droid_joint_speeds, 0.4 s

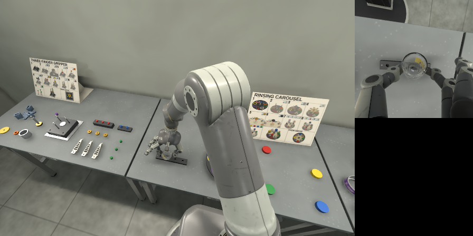R joints -41 36 -4 110 7 50 -86, 409 336 93, -21 9 -97, -6 99 10, 45, tips 0 -36 176, 30 107 170, 0 32 178, -30 106 170. Torso joints 747. Base. Camera 16 176 855, 64 17 -75, 25 -97 0

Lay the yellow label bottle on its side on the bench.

[-0.24, -0.30, -0.26, 0.63, 0.33, -1.31, 0.63, 0.80, 0.000, 0.000, 0.000, 0.000, -0.019, 0.009, 0.000, 0.000, 0.000, 0.000, -0.017, 0.010, 0.000, 0.000, 0.000, 0.000]
